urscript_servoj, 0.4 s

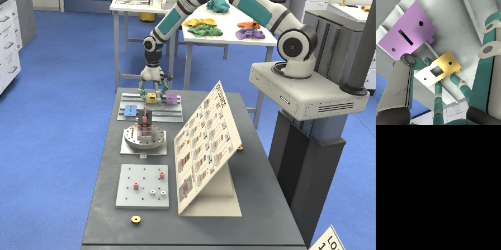R joints 52 58 84 0 39 -33, 434 -472 31, 0 1 -100, 95 -31 0, 56, tips 0 -36 147, 112 -37 129, 21 29 146, -21 29 147, -112 -36 130. Torso joints 803. Base. Camera 911 1027 793, -35 -79 -50, -93 37 8
servoj([0.9010, 1.0066, 1.4618, 0.0038, 0.6767, -0.5837])
rq_move(165)
set_thumb([0.000, -0.036, 0.147])
set_index([0.112, -0.037, 0.129])
set_middle([0.021, 0.029, 0.146])
set_ring([-0.021, 0.029, 0.147])
set_little([-0.112, -0.036, 0.130])
set_torso([0.803])
set_base([0.000, 0.000, 0.0000])

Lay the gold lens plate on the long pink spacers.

servoj([0.9016, 1.0068, 1.4611, 0.0037, 0.6759, -0.5840])
rq_move(181)
set_thumb([0.000, -0.031, 0.147])
set_index([0.113, -0.037, 0.129])
set_middle([0.018, 0.025, 0.146])
set_ring([-0.018, 0.025, 0.147])
set_little([-0.113, -0.037, 0.129])
